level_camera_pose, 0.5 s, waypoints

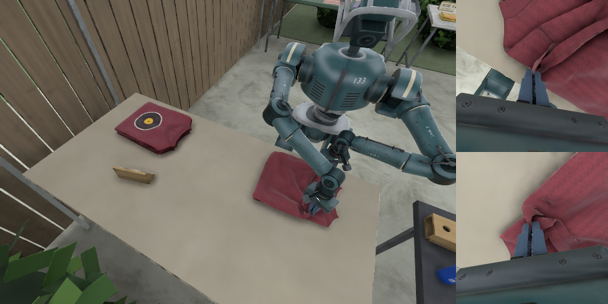R 360 814 375, -5 99 -10, -61 6 79, 4. L 484 816 594, 4 100 7, -100 4 6, 2. Base. Camera 1661, 2 77 64, 100 -2 0
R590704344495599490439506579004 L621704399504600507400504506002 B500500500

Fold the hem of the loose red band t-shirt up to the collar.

R592705344493599485440508580026 L623705397504600507400504505027
